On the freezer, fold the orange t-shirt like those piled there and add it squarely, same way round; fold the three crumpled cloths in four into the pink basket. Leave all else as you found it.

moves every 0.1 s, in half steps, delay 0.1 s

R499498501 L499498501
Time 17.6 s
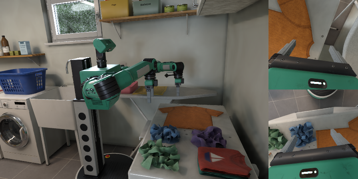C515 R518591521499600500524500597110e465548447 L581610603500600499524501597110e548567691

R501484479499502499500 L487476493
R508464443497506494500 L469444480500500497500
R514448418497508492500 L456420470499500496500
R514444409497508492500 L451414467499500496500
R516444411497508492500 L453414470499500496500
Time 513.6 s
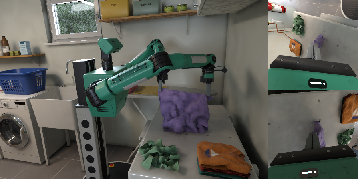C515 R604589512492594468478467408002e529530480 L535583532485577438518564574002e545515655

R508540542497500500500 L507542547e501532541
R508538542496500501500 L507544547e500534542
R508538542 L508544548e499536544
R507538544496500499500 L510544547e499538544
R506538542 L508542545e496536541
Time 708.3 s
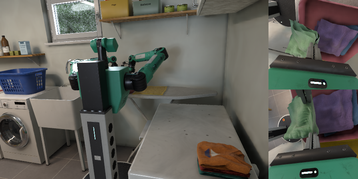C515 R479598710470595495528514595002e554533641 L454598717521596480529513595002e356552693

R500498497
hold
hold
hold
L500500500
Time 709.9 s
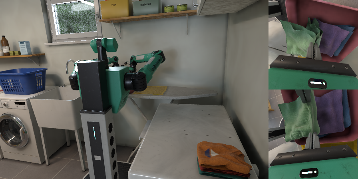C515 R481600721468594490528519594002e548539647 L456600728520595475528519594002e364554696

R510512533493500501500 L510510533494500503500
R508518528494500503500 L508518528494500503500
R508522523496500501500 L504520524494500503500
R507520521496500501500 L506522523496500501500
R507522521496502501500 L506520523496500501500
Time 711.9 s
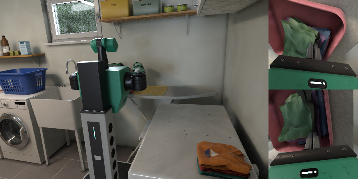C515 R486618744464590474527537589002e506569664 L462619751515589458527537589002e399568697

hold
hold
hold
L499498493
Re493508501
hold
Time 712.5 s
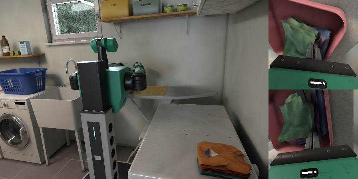C515 R486618744464590474527537589002e506569664 L462619751515590458527537589002e399568698

R500498489
hold
hold
hold
R500486489504500499500 L497486492506500500500
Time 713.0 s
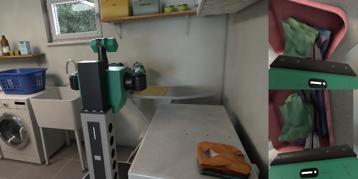C515 R487618744464590474527537589002e506569664 L462619751515590458527537589002e398568698

R499474484508500497500 L497474489510500499500
R503464480511500497500 L499466487511498497500
R500462480514500497500 L500462486513498496500e465474501
R497456483517500497500 L497456486516500496500e459468499
R497450483518500496500 L496452484518500496500e456468499
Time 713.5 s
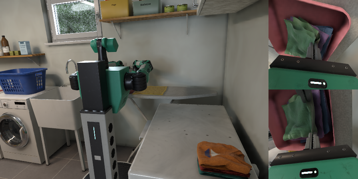C515 R486612741466592481527530592002e525558661 L462613749517592465527530592002e389563698

R499448482518502496500 L496450484518500496500e459468496
R500450486520502494500 L496450487520500494500
R500454492523500494500 L500454492521500493500
R500454494525498494500 L500456494524500493500
R500454494525500494500 L499454496527500493500
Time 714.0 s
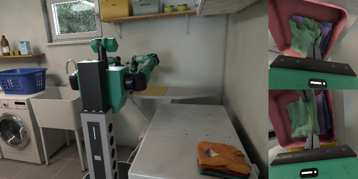C515 R486600738470596498529511595002e538544654 L461601746521596482528511595002e376554697

R500450494525500492500e517454475 L500452494527500493500
R500450494525500492500e514454475 L500452494525500492500
R497450494524500493500e513458473 L499454496524500493500
R500452494525500494500 L499452496525500492500
R503456503527500493500 L503456503527500493500
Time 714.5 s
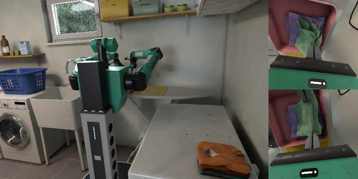C515 R485589737477595520529488595002e544531646 L461589745528596504528487595002e366547695

R504460513528500492500 L504460513528500492500e483480492
R506464520530500490500 L506464520530500493500
R507464521531500492500 L506464523531500492500
R506464520531500492500 L507466521531500492500
R506462520528500492500 L506464523531500492500
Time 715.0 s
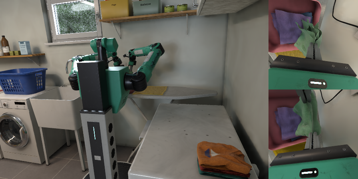C515 R487579741484589544527462588002e546522640 L462579749535589528526462589002e359542692

R506462520528500492500 L504462521531500492500
R506464520531500492500 L506464520530500490500
R507472527531500492500 L507474527528500492500
R510486535528500492500e483490503 L510486538528500492500e500504500
R511496542525500492500e479496510 L513498544527500493500
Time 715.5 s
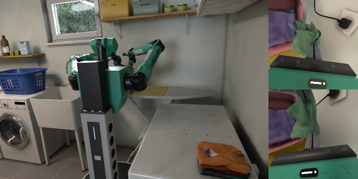C515 R488570748491575566523438575002e546516636 L463570756541576551522438575002e355541690

R513500544525500492500e479502513 L511500545527500493500
R513500544527500493500e487514516 L510498544527500493500
R513498541527500493500e497526520 L510496541527500493500
R508498528520500494500e503528520 L508496528520500494500
hold
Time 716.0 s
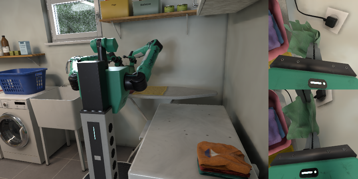C515 R491570760495558581518421558002e542517638 L466570768546559566518421558002e356544691

L500498500
hold
hold
hold
L501498499
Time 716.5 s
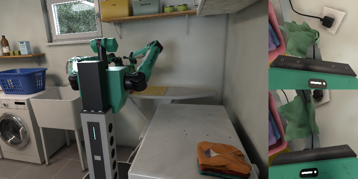C515 R492570761496555583517418555002e542518639 L466570769547556569517418555002e356544692

R501496496 L501498501
R500496494
hold
hold
hold
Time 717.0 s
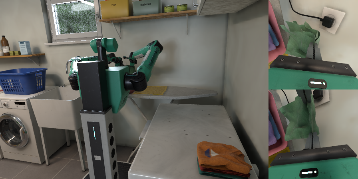C515 R492570761496555583517418555002e543518639 L467570770547556568517418555002e356545692

hold
hold
hold
hold
hold
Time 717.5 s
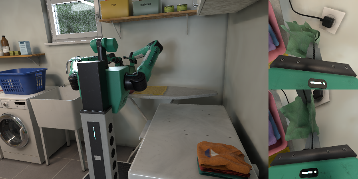C515 R492570761496555583517418555002e543518639 L467570770547556568517418555002e356545692

hold
hold
hold
hold
hold
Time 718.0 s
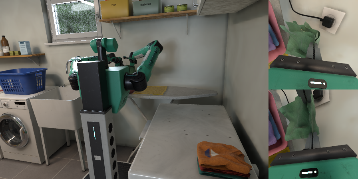C515 R492570761496555583517418555002e543518639 L467570770547556568517418555002e356545692

hold
hold
hold
hold
hold
